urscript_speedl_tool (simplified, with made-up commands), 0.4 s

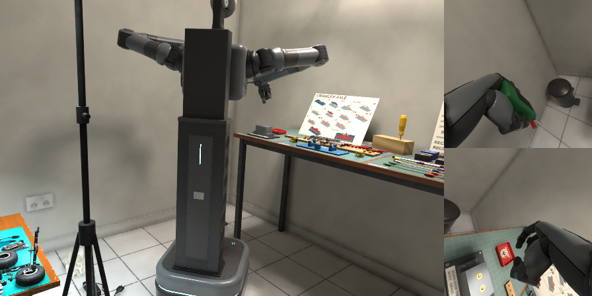R 268 141 2006, 24 97 1, 28 -8 96, 8, tips 17 29 108, 25 63 109, 6 44 75, -13 40 67. L -209 60 2062, -1 100 0, 12 0 -99, 35, tips 18 -18 123, 26 -70 124, 6 -69 125, -16 -87 121. Base. Camera 1135, 1 21 98, 100 -5 0

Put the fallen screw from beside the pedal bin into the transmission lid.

right: speedl(in_tool([0.001, -0.001, 0.001, 0.00, 0.00, 0.00]), a=5)
right: rq_move(235)
right: set_thumb([0.000, 0.000, 0.000])
right: set_index([0.000, 0.000, 0.000])
right: set_middle([0.000, 0.000, 0.000])
right: set_ring([0.000, 0.000, 0.000])
left: speedl(in_tool([0.000, 0.000, 0.000, 0.00, 0.00, 0.00]), a=5)
left: rq_move(201)
left: set_thumb([0.000, 0.000, 0.000])
left: set_index([0.000, 0.000, 0.000])
left: set_middle([0.000, 0.000, 0.000])
left: set_ring([0.000, 0.000, 0.000])
set_base([0.000, 0.000, 0.640])
